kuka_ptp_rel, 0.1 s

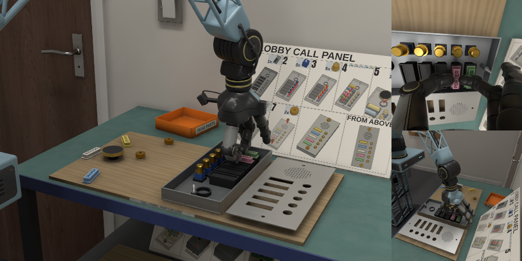R joints 37 41 12 103 -9 32 -21, 682 -318 48, 12 0 -99, 99 -1 12, 8, tips 0 -17 158, 30 105 171, 0 14 160, -30 106 171. Torso joints 529. Camera -432 -747 557, 84 41 -35, 44 -90 1

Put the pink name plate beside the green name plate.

PTP_REL {A1 -0.13, A2 0.01, A3 -0.10, A4 -0.04, A5 -0.09, A6 0.07, A7 0.08}
GRIP(0.0)
